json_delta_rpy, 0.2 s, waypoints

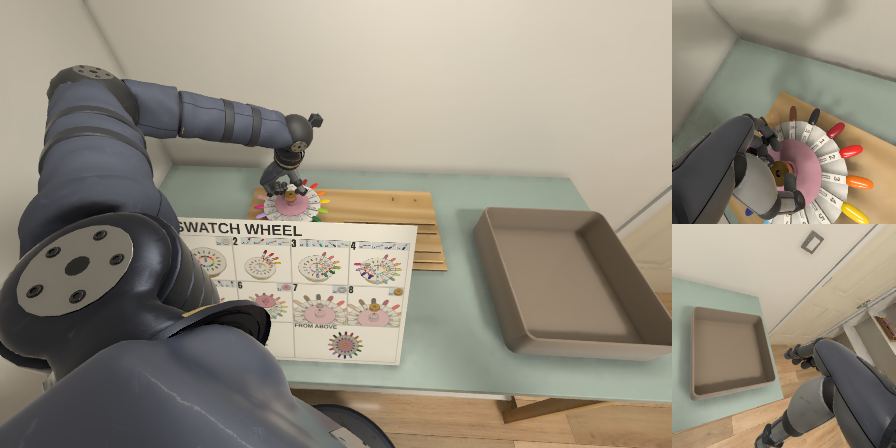R 476 -183 416, 0 0 -100, 100 0 0, 96, tips 15 -12 123, 21 106 124, 4 106 125, -13 107 122, -28 104 102. L 431 510 79, 7 -25 -97, 25 -93 26, 19, tips 21 -24 106, 17 -72 107, 6 -44 74, -10 -40 66, -22 -39 59. Base. Head 43 51. Camera 107 51 646, 46 42 -78, 68 -74 0

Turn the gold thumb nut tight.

{"right": {"position": {"x": -1.1, "y": -0.1, "z": 0.5}, "rotation": {"roll": 0.0, "pitch": -0.1, "yaw": 0.0}}, "left": {"position": {"x": -20.9, "y": -3.3, "z": -0.7}, "rotation": {"roll": 0.0, "pitch": 0.0, "yaw": 2.0}, "grip": 0.24, "thumb": {"thumb_x": -3.0, "thumb_y": 3.0, "thumb_z": 1.1}, "index": {"index_x": -0.3, "index_y": 0.0, "index_z": -0.1}, "middle": {"middle_x": 0.0, "middle_y": -0.1, "middle_z": -0.6}, "ring": {"ring_x": 0.0, "ring_y": 0.0, "ring_z": -0.1}, "little": {"little_x": 0.5, "little_y": -0.1, "little_z": -0.9}}, "head": {"pan": -0.1, "tilt": 0.0}}
